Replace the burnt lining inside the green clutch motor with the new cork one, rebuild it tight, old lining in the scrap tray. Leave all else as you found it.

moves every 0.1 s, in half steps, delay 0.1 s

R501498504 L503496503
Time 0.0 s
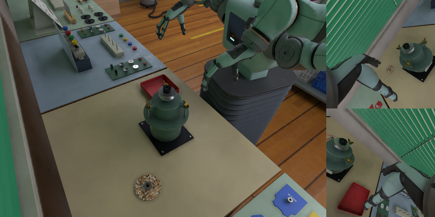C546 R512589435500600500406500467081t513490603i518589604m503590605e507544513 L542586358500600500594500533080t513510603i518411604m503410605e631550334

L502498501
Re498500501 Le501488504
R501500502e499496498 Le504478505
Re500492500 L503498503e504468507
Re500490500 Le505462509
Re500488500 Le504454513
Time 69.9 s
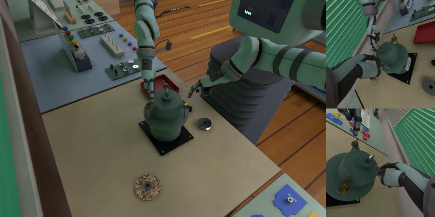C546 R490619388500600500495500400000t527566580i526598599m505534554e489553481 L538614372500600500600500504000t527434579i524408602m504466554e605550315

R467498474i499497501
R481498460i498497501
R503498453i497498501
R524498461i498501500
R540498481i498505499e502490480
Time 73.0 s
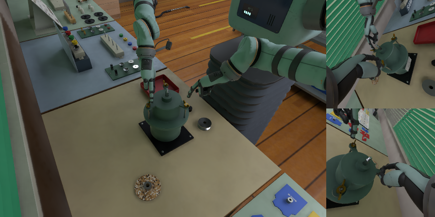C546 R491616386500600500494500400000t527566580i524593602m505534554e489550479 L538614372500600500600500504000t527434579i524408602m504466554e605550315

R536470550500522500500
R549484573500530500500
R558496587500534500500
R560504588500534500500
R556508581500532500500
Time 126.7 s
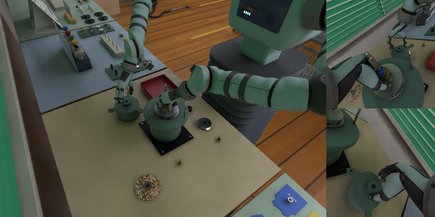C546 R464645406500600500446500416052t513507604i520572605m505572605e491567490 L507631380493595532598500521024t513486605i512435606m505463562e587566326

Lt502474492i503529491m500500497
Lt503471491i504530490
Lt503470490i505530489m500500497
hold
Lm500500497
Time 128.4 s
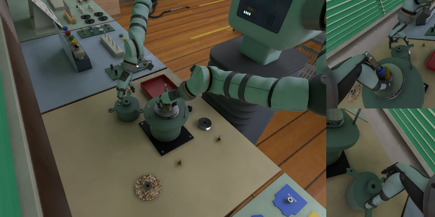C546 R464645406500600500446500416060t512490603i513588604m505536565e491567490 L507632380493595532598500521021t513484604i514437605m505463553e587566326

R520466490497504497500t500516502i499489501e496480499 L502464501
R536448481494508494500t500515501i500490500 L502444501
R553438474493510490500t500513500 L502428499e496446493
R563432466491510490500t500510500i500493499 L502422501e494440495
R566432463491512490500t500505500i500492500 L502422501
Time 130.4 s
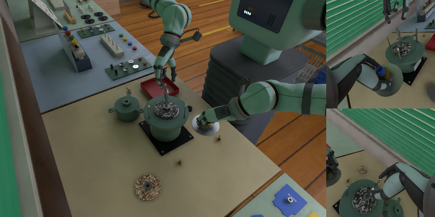C546 R506604381521595477426500433025t513513604i513565605m505537563e489555477 L539627354493594532598500521021t514484604i514437605m505462553e624555312

L514600492
L510598497
L506594498
L504580501
L502560501
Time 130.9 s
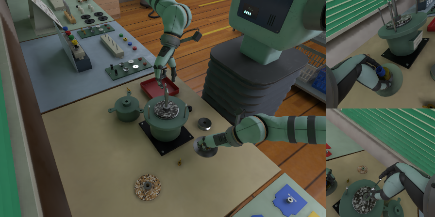C546 R506604380520595477426500433025t513513604i513565605m505537563e489555477 L543655351493594532598500521021t514484604i514437605m505462553e625574316

L501540502
L501524502t503472491i503529490
L501510502t501486497i500515497
L501500502500500500500t500501500i499500500
Li496499500
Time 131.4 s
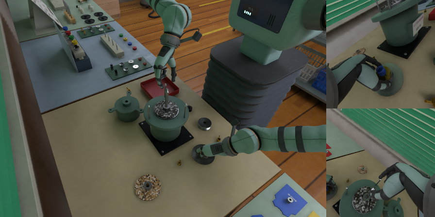C546 R506604381520595477426500433025t513513604i513565605m505537563e489555477 L543667351493594532598500521022t514484604i518437606m505462553e625583319

Lt501501500i499498500
Lt501501500
Lt501503500i500497500
Lt500510500i500492500m500501504
Lt499509500i499492500m500500505
Lt499505500i499496500m500500505
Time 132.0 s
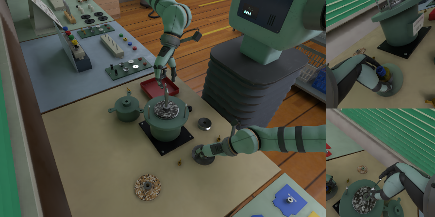C546 R506604381520595477426500433025t513513604i513565605m505537563e489555477 L543667351493594532598500521033t514492605i514430606m505463554e624583319

Lm500500505
Lm500500504
Lm500501504
L501496502
L501494502
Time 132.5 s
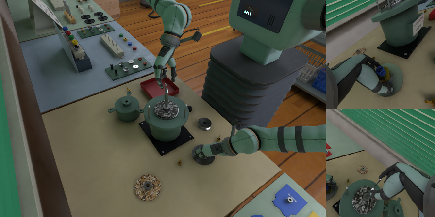C546 R506604381520595477426500433025t513513604i513565605m505537563e489555477 L543667351493594532598500521036t513495604i513428606m505463561e624583319

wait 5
R501496504 L501496504
hold
hold
R501500502
R501516502
R501536504e502520499
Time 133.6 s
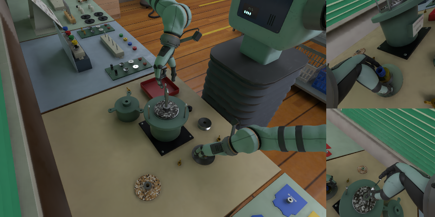C546 R506604381520595477426500433025t513513604i513565605m505537563e489555477 L543666351493594532598500521036t513494604i513428606m505464562e624582319

R501552504
R501562502
R501566502
R501566504
R501560504
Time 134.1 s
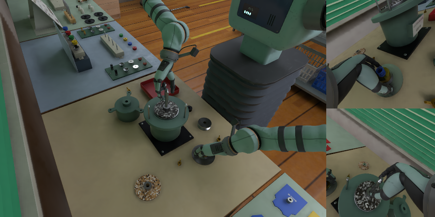C546 R506619381521595477426500432025t513513604i513565605m505537563e491564477 L543666351493594532598500521036t513494604i513428606m505464562e624582319

R503552503
R501536502
R501520502
R502508501
hold
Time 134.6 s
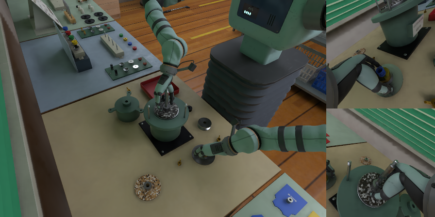C546 R506632381521595477426500432025t513513604i513566605m505537563e493573477 L543666351493594532598500521036t513494604i513428606m505464562e624582319

hold
Rt500503500i500498500
Rt500505500i500495500
hold
Rt500504500i500496500
Rt500504500i500496500
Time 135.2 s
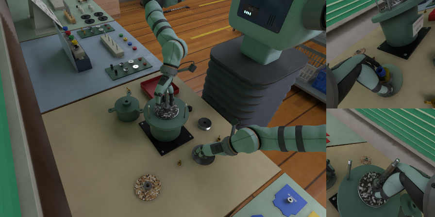C546 R506633381520595477426500432019t513517604i513561605m505537563e493574476 L543666351493594532598500521036t513494604i513428606m505464562e624582319

Ri500496500
Rt500503500i500496500
Rt500504500i500496500
Ri500501500
Rt500504500
Rt500502499i500496499m500500499
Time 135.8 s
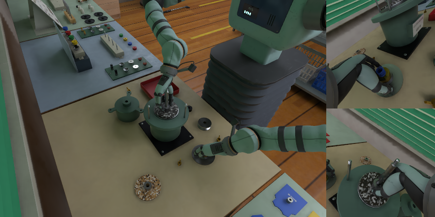C546 R506633381520595477426500432013t513522604i513558605m505537563e493574476 L543666351493594532598500521036t513494604i513428606m505464562e624582319

Rt500505499i500491498m500500498
Rt500508498i501486497m500500497
Rt500509498i501489498m500500497
Rt501510497i502489497m500500497
Rm500500497
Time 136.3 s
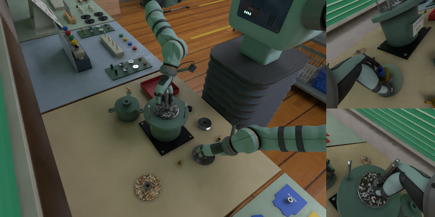C546 R506633381520595477426500433011t513523604i513556605m505537560e493574476 L543666351493594532598500521036t513494604i513428606m505464562e624582319

hold
Rt500509498m500500497
hold
R501494504 L501494502
R501476504m500500498e493480498 L501472502
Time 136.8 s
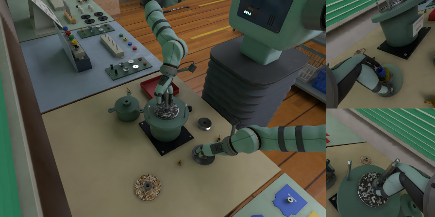C546 R506633381520595477426500433011t513523604i513556605m505537556e493574476 L543666351493594532598500521036t513494604i513428606m505464562e625582319

R501454504 L501448502t499497500e497460484
R501436504 L499444502500498500500t499495500i499503499
R501426504t501509498m500501498 L493450498500494500500t500495500
R501424504 L470464484500486500500t500496500i499504500
R501422502 L443478469500478500500t500499500i500502500
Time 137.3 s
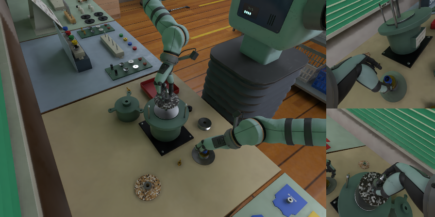C546 R506618381520595477426499433011t513523604i513556605m505537553e491565477 L541655350492594532597500525031t513490604i513430605m505464562e625575316

R501424502 L425492458499472498500t501492500i501509500m500500499
R500432508 L415500453498468499500t500499500i500502500m500500501
R498450528 L410506450498466501500t500494499i500506499m500499500e432524523
R495472552 L409508448498464501500t500501500i500498500m500500501e425524529
R494498577 L410508450498464501500e423526536
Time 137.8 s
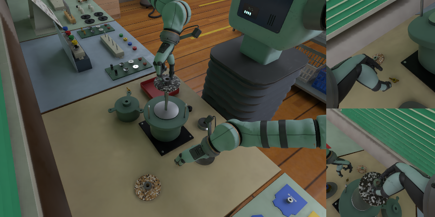C546 R506602384520595477426499433011t513523604i513556605m505538552e489553480 L518655337484595529586499551022t513485604i513437605m505463562e611578319

R493518594501500498500 L410510450496464501500e420528545
R490532599 L412512451496464501500e412522554
R490542599 L417512454496468501500
R493548594500500500500e522510592 L437508465498474501500
R494552590t501508498i501492498e526508586 L460506477498482501500
